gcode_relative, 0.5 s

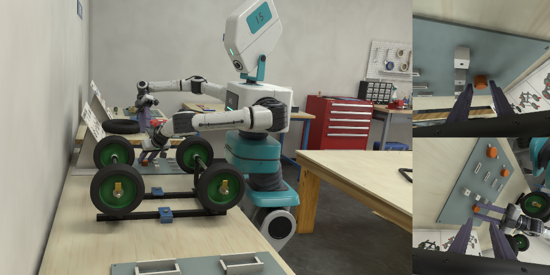R 481 -376 160, -7 70 -71, -44 62 65, 41. L 479 -260 27, 31 -64 -70, 90 43 0, 41. Base. Camera 507 1422 533, -18 -96 -22, -98 17 8

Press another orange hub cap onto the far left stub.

T2 G91 G1 X0.0 Y0.0 Z0.0 A0.0 B0.0 C0.0 S0.7
